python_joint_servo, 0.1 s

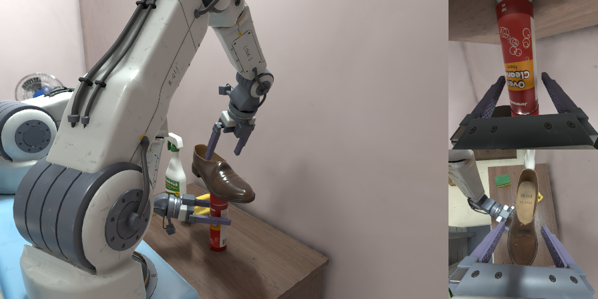R joints -22 34 95 40 41 95, 731 109 1101, 9 49 -86, 98 -19 0, 80. L joints 15 81 114 131 90 169, 757 124 898, 81 -56 -17, 57 82 0, 80. Torso joints 813. Camera 186 -497 1377, 64 71 -31, 75 -66 3
right.servo_j([-0.386, 0.591, 1.658, 0.697, 0.716, 1.655])
right.gripper.move(0.080)
left.servo_j([0.263, 1.410, 1.987, 2.288, 1.564, 2.944])
left.gripper.move(0.080)
torso.move(0.813)

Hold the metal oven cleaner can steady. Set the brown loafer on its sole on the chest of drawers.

left.servo_j([0.261, 1.409, 1.988, 2.290, 1.563, 2.944])
